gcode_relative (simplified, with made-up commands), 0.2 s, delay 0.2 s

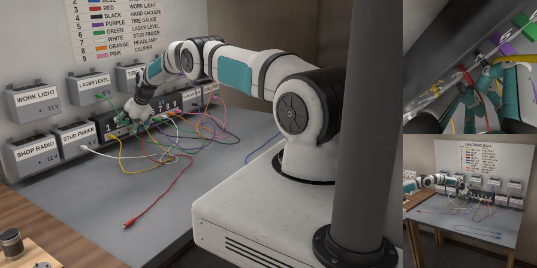R 898 -268 78, 55 -4 -83, -83 7 -55, 29, tips 0 28 100, 25 -8 108, 13 17 146, -11 15 144, -25 -8 109. Base. Camera -131 528 526, 60 -71 -36, -78 -63 -5

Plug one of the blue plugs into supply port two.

G91 G1 X-17.1 Y-0.4 Z14.0 A1.7 B-1.1 C1.3 S29.3
M100 (ring) -0.9 1.2 1.4
